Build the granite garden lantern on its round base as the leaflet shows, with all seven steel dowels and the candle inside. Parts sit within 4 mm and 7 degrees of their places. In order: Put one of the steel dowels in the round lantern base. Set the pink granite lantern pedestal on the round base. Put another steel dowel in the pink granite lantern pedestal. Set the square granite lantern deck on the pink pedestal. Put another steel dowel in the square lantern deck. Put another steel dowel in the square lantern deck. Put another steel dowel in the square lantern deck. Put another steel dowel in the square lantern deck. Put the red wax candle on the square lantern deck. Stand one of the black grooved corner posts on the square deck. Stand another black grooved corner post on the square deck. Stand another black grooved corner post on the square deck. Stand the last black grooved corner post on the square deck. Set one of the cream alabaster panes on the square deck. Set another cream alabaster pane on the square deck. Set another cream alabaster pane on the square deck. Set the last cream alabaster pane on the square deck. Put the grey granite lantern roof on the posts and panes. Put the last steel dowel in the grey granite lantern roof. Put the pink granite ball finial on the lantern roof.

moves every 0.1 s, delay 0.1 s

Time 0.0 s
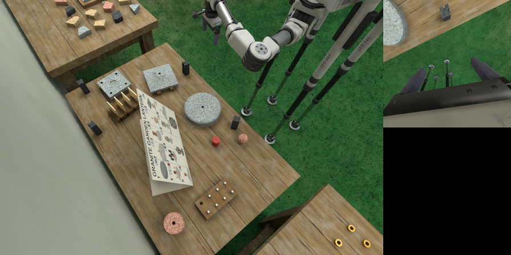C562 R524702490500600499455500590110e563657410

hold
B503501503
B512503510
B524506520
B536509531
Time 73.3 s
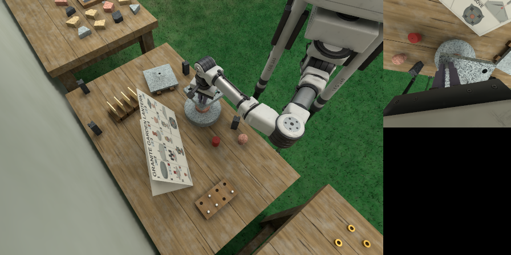C562 R513713395500600500412500548011e575656328

R500500500
hold
hold
hold
hold
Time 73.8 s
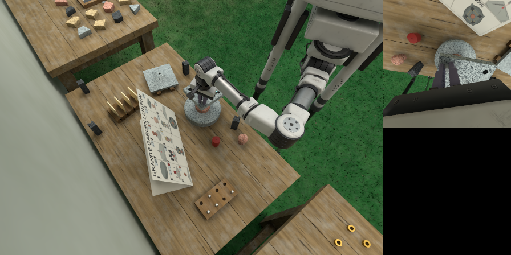C562 R513714395500600500412500548011e575656328

hold
R500500500500500500521
R500500499
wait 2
R500500500
hold
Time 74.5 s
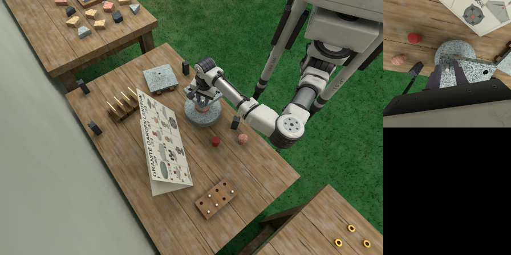C562 R513714394500600500412500548032e575656328

hold
R500494500
R500484500
R501473493
R503467482
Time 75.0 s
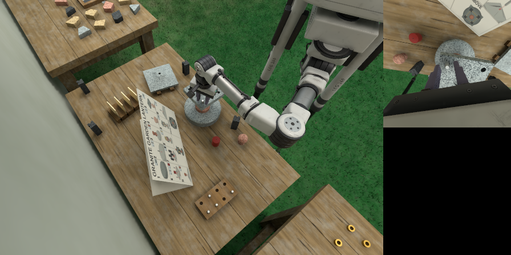C562 R513708394500600501412500548032e576654328

R505475466
R507493454e532496483
R508509446
R508515445
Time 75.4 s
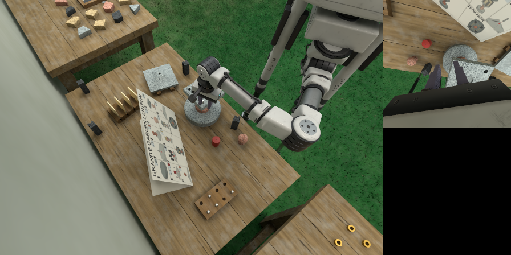C562 R515703377500600501412500548032e587652322

R507516445
R507517445e532510488
R508517445e531507490
R508516445499499501500
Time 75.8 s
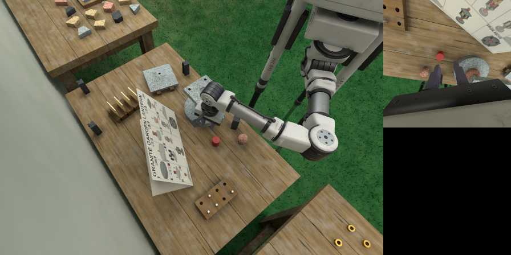C562 R518710355500600501412500548032e601656316

R508516445
R507516445
R507516445e521508496
R507516445e519506497
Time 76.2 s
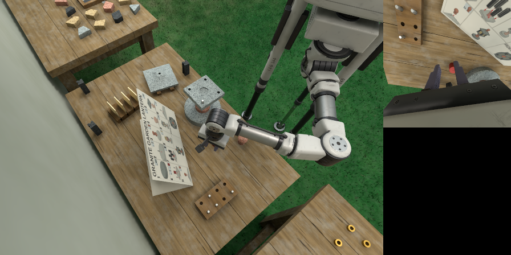C562 R521716333500600501412500547032e611661314

R508516445e515504498
R508517446
R508515445
R507516445
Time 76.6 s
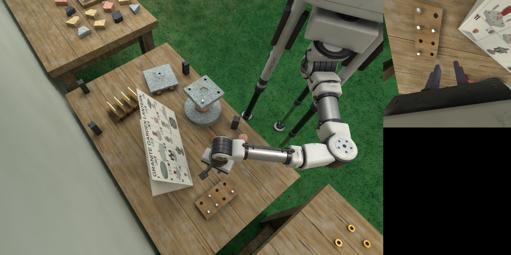C562 R525723311500600501412500547032e616664314

R507517445e501506500
R507521447e500507501
R506528455e496510501
R504536467
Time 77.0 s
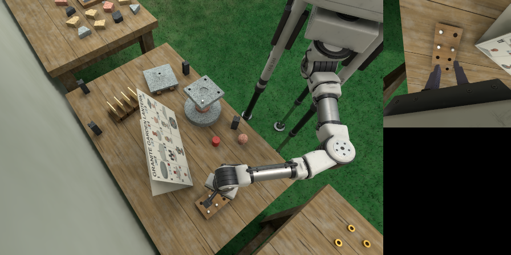C562 R528731291500600501412500547032e615667314

R502536481
R500528492
R500517498499500501500
R500509500
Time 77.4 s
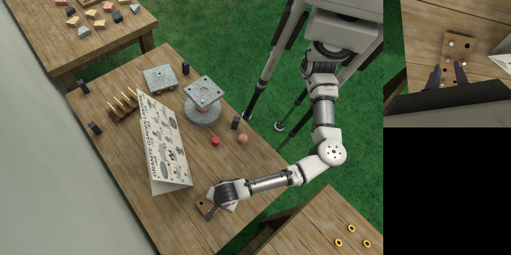C562 R528743285500600500412500547032e614673314

R500504500
hold
R500501500
R500501500
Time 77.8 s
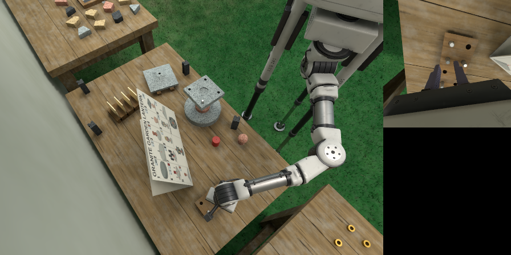C562 R528744285500600500412500547032e614674315

hold
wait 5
R499499500
hold
hold
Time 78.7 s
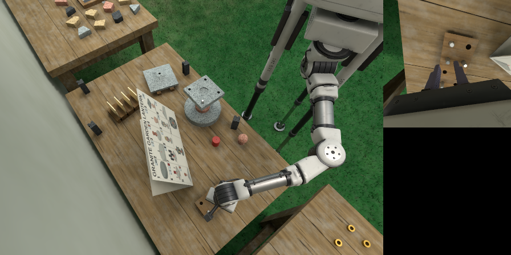C562 R528744285500600500412500547032e614674315

hold
R500508501499501499500
R499516502
R499519502
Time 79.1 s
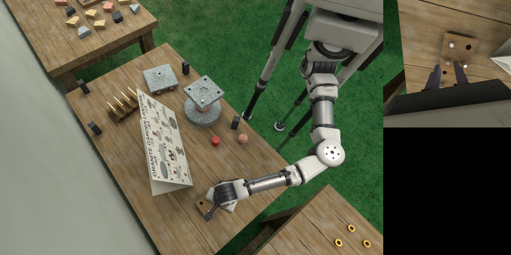C562 R528747286500600499412501548032e613676315

R499515500500500499500
R500510499
R500506500
R500503500e499497500
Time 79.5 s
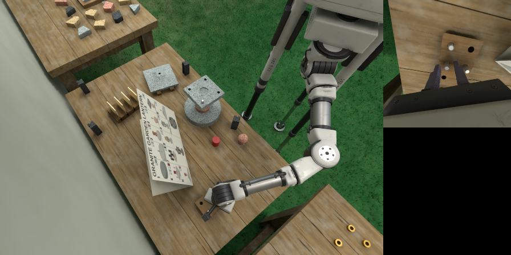C562 R528752286501600499412502548032e612678315

R500502500
hold
hold
hold
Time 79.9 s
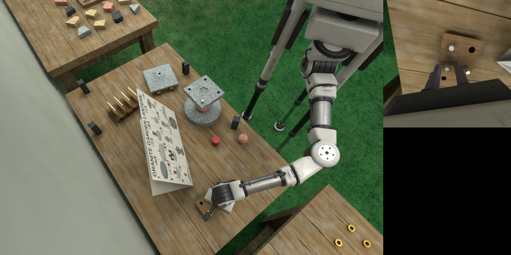C562 R528752286501600499412502548032e611677315

hold
R500499500500500500468
hold
R500500500
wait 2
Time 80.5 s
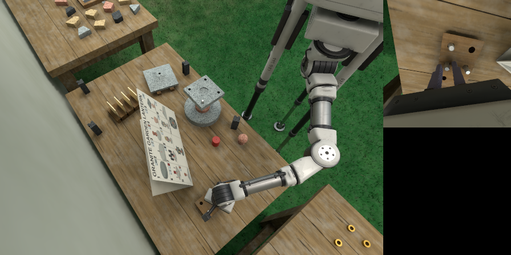C562 R528752286501600499412502548011e611677315

hold
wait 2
R500494500
R500484501
R500471505
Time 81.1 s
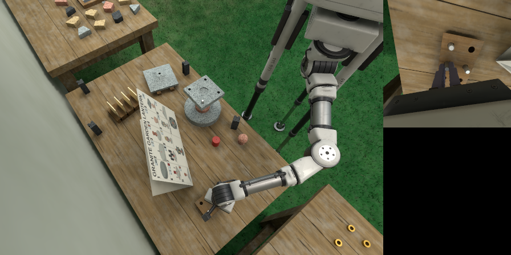C562 R527750286501600499412502548011e612676315

R501459512
R502456523e512478496
R502462538e515480497
R502471549e514485498
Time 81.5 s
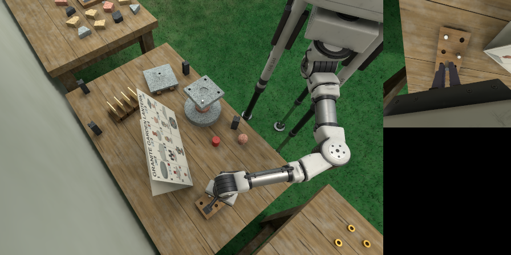C562 R528734295501600499412502548011e616668314

R502476555e511489499
R503479556e507489499
R503480557e504490499
R503481557e498494500
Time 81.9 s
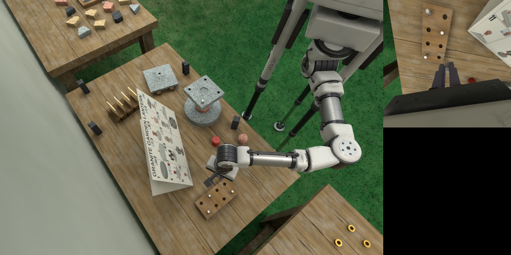C562 R529725316501600498412501548011e620664313

R502480557e495492500
R502480557e491490500
R503482557
R502479556
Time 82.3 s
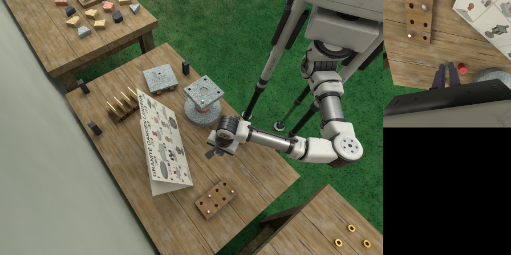C562 R530717339501600498412501548011e617660313

R502480557e482489502
R502480557e477485504
R502480557e474486505
R502480557e471488506
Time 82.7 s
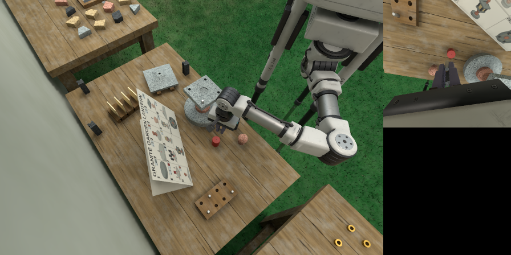C562 R531709362501600499412501548011e608655315

R502480556e468489508
R503480556501501500500e466486511
R503480556e464483514
R502480556501500500500
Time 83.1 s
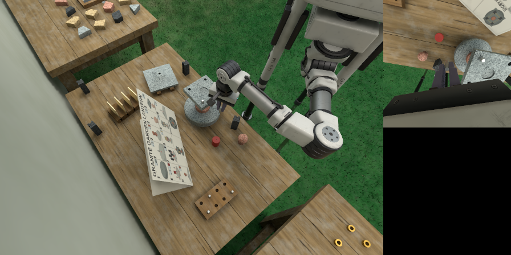C562 R532701384500600499412501548011e595650319

R502481557
R502490553
R502507547
R502519534
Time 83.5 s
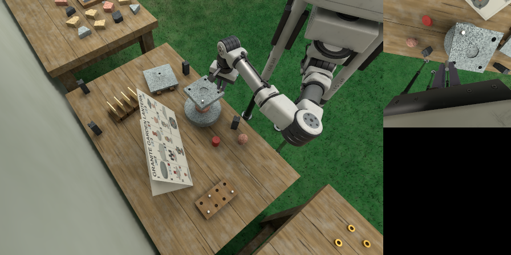C562 R533697405500600499412501548011e579645327

R501522518
R500517505
R500510500
R500505500
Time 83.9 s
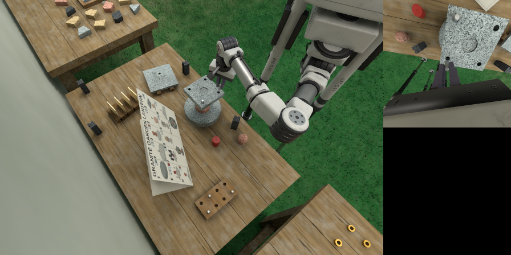C562 R533704410500600500412500548011e575648329

hold
R500501500
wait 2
R499501500
R499503500
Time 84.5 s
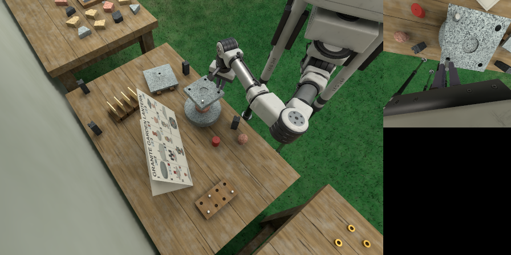C562 R533705410500600500412500548011e575649329

R499505501
R499506501
R499506501
R499506500e500500500
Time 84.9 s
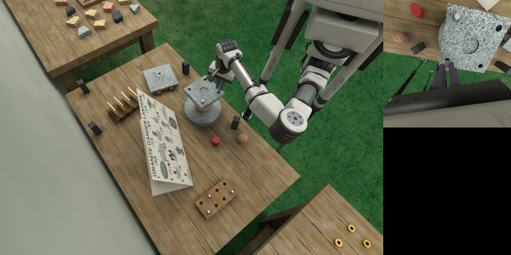C562 R533707410500600500412500548011e574650329

R499506500e500499500
R499506500
R500506500
R500506500
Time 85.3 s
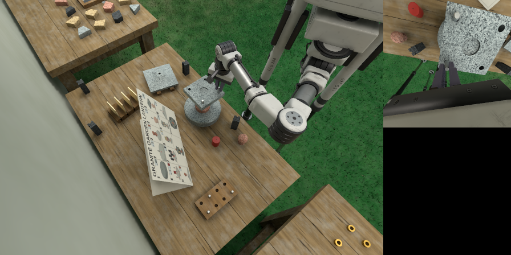C562 R532709410500600500412500548011e574650329

R500506499
R500506499
R500506499
R500506500
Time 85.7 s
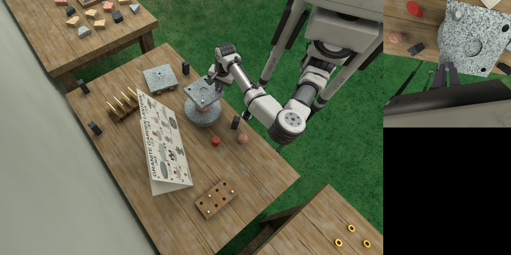C562 R533712410500600500412500548011e574651329

R499506500
R499506500
R500505500
R500500500
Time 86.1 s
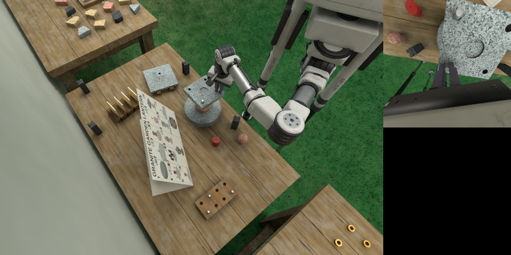C562 R533713410500600500412500548011e574652329

hold
hold
hold
hold
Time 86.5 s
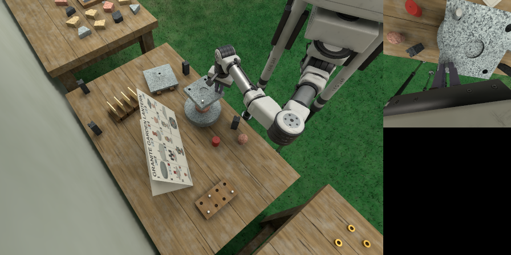C562 R532713410500600500412500548011e574652329

hold
R500500499500500500521
hold
hold
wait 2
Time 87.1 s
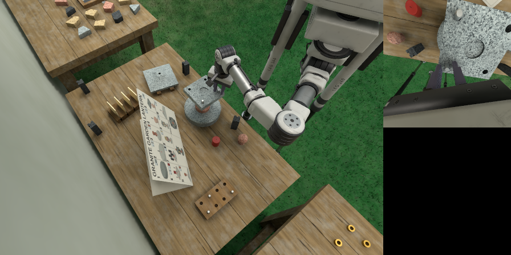C562 R532713410500600500412500548032e574652329

hold
R500496500
R500486500
R499476495
R498469483
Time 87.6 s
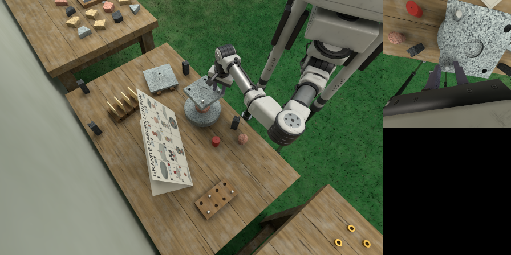C562 R532710410500600500412500548032e575650329

R497472469
R495488455e535498480
R494505446e539507479
R494515442e540513480
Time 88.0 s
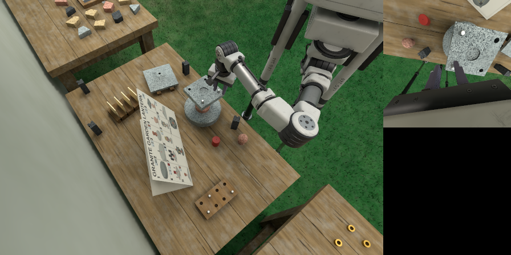C562 R531702396500600500412500548032e587649322

R494517442500500500500e538516483
R494517443e534514487
R494516443e531511490
R494516443e528510492
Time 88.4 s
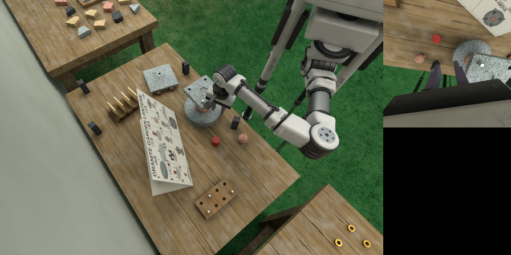C562 R528708373500600501412500548032e601655316

R494516443e527510493
R494516443e522510495
R494516443e519509496
R494516443e516508497
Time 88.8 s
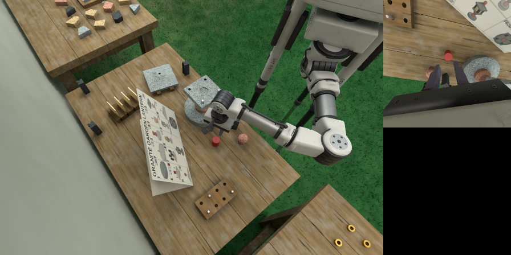C562 R526715350501600501412500548032e610659314

R494517443e512509498
R493516443e507507498
R493515443500500501500e504506499
R494516443
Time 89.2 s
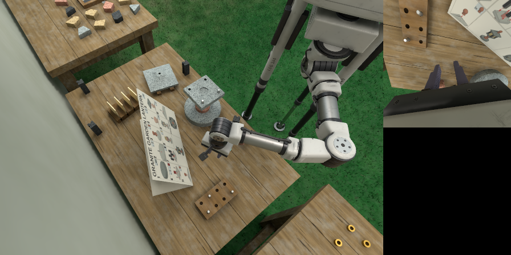C562 R524721327501600501412500548032e614662314

R494517443
R493519444e492508502
R494524449e489509502
R495534460e490515503
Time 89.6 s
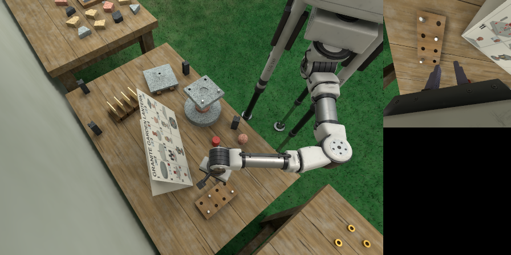C562 R521728305500600501412500548032e611666314

R497539474e492521503
R497531487e495515503
R498521496e498510502
R499512500
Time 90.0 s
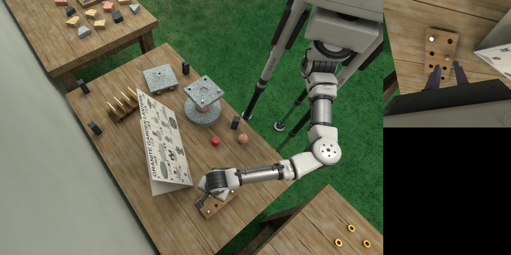C562 R521742295500600501412500548032e608672315

R499506500
R499502500
hold
R500501501
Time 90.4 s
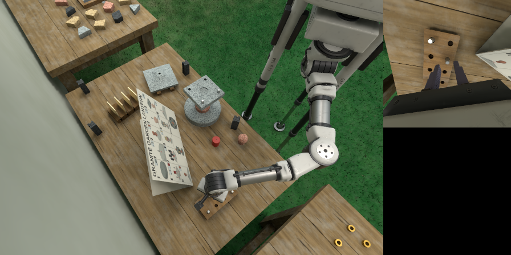C562 R520744295500600501412500548032e608673315

hold
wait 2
R500508500499499500500
R500516500
R500519501499500499500
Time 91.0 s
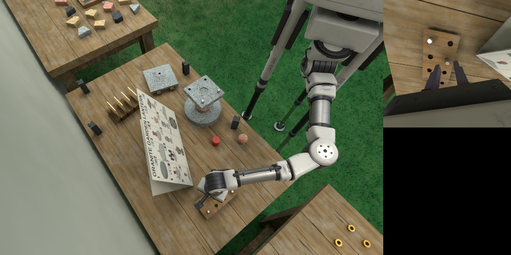C562 R520747295500600500412500548032e608675316

R500515500
R500510500
R501506500
R500503500
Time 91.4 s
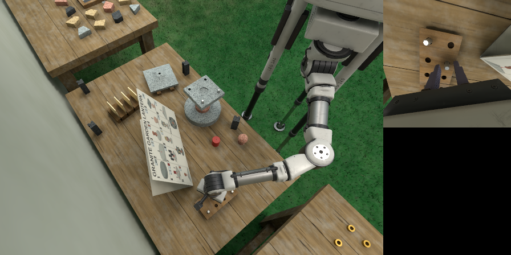C562 R520752295501600499412501548032e607677316

R500502500
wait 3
R500500500500500500468
hold
hold
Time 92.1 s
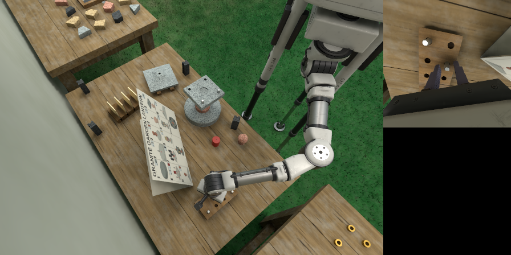C562 R520752295501600499412501548032e607678316

hold
hold
hold
hold
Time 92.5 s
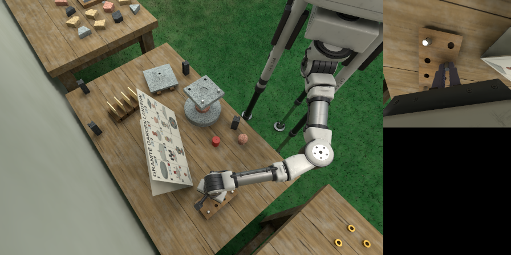C562 R520753295501600499412501548011e607678316

hold
R500494500
R500484500e502489498
R499471503e504483497
R499460510e504477496
R496457523
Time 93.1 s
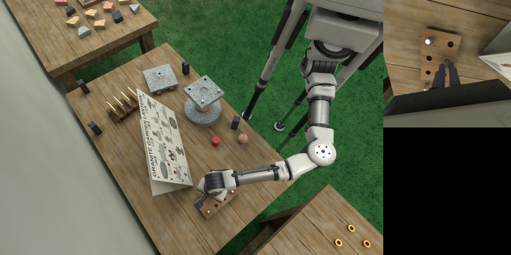C562 R520745296501600499412501548011e608672315

R493461537
R491470548
R490476552e492490501
R489479554e489490502
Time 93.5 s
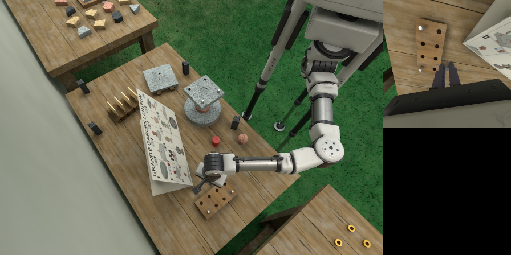C562 R517730311501600499412501548011e608666315

R489479555e487489502
R490480555e485489503
R490480555501500500500e481492504
R489478554e479490506
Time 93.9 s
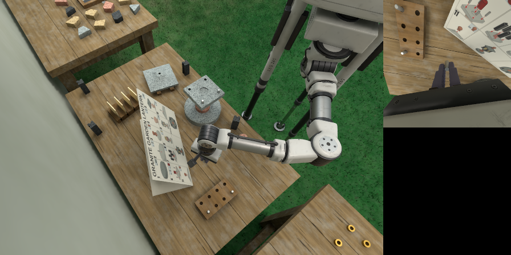C562 R513722333500600499412501548011e601662316

R489481555
R489481554
R490480554e472488511
R490479554e470487513
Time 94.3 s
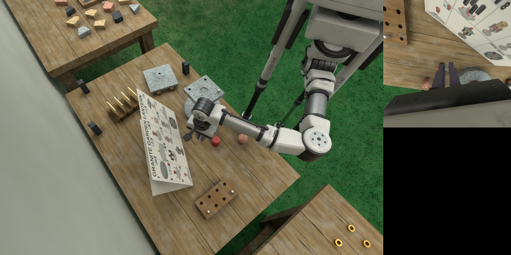C562 R509714355500600499412501548011e591658320

R490479554e469488515
R489480555e467487518
R489480555
R489479555
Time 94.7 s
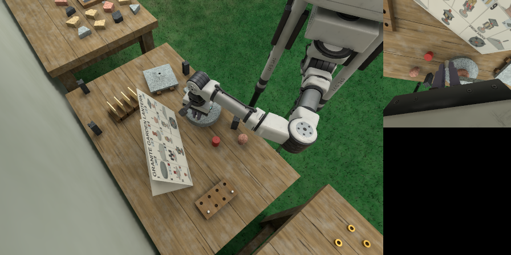C562 R505706376500600499412501548011e578653327

R490479554501500500500
R490480554
R489481554e467487530
R490490551e470489530
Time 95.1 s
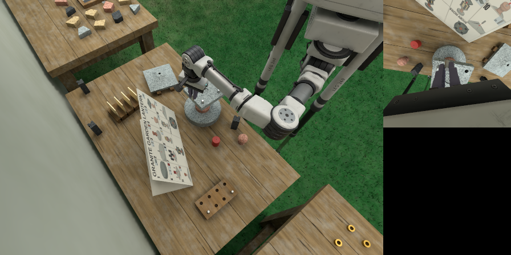C562 R501697398500600500412500548011e564648338

R491507545
R494520532
R496522517
R499516504
